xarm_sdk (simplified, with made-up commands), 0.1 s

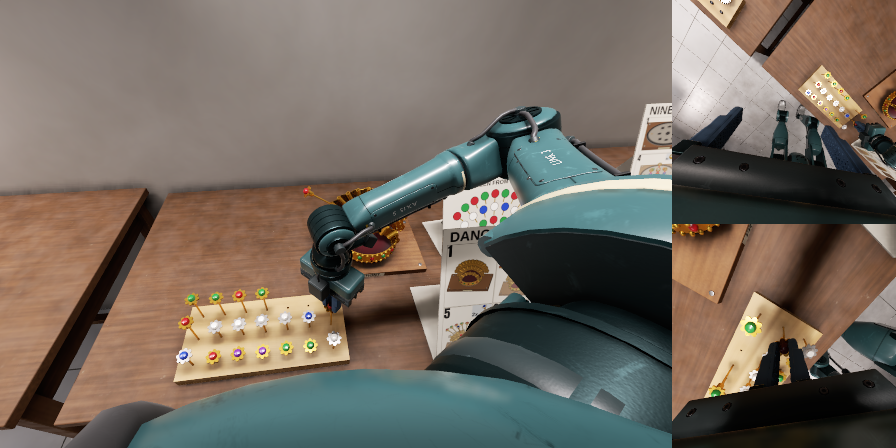R 330 -205 121, -1 1 -100, -96 -27 1, 14. L 450 201 484, 0 0 -100, 0 -100 0, 110. Base. Head -36 46. Camera 95 -47 637, 57 -41 -72, -58 -81 0
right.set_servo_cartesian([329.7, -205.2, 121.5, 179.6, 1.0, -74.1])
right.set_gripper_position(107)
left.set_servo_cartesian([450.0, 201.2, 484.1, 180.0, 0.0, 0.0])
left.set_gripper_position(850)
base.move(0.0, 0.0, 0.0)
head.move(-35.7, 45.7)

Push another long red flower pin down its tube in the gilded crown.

right.set_servo_cartesian([331.2, -210.8, 150.7, 179.6, 0.9, -74.1])
right.set_gripper_position(0)
left.set_servo_cartesian([449.7, 201.2, 484.4, 180.0, -0.1, 0.0])
head.move(-35.5, 45.6)
